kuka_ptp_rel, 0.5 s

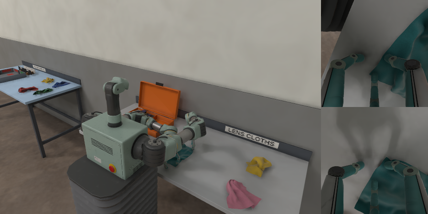R joints 85 10 -107 51 -108 85 21, 636 -100 16, 3 0 -100, -100 9 -3, 55, tips 0 -36 147, 31 17 146, -31 18 146. L joints 72 1 -92 98 -142 110 126, 380 -88 15, -2 0 -100, 44 90 -1, 55, tips 0 35 147, 31 -18 146, -30 -18 146. Torso joints 369. Base. Camera -569 -685 966, 74 52 -43, 58 -81 1

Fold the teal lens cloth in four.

R: PTP_REL {A1 0.05, A2 0.08, A3 0.00, A4 0.25, A5 -0.05, A6 -0.02, A7 0.17}
R: GRIP(51.4)
R: SET_thumb({thumb_x 0.0, thumb_y 1.9, thumb_z -0.4})
R: SET_index({index_x -2.1, index_y -1.2, index_z 0.1})
R: SET_middle({middle_x 1.8, middle_y -0.4, middle_z 0.3})
L: PTP_REL {A1 0.01, A2 0.01, A3 0.00, A4 0.12, A5 -0.04, A6 0.04, A7 0.08}
L: GRIP(19.8)
L: SET_thumb({thumb_x 0.0, thumb_y -13.8, thumb_z -3.9})
L: SET_index({index_x -13.4, index_y 7.9, index_z -3.9})
L: SET_middle({middle_x 12.8, middle_y 8.2, middle_z -4.0})
